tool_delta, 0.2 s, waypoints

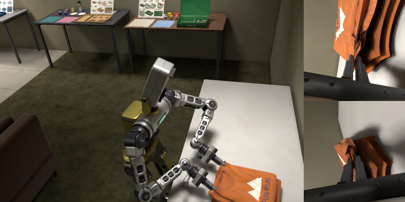R 235 1275 934, 72 35 -60, -32 93 16, 7. L 321 1275 1104, 72 35 -60, -32 93 16, 7. Base. Camera 2133, -5 57 82, 100 9 0

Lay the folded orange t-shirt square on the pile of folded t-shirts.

R501500500500500500511 L500500500500500500516 B500500500
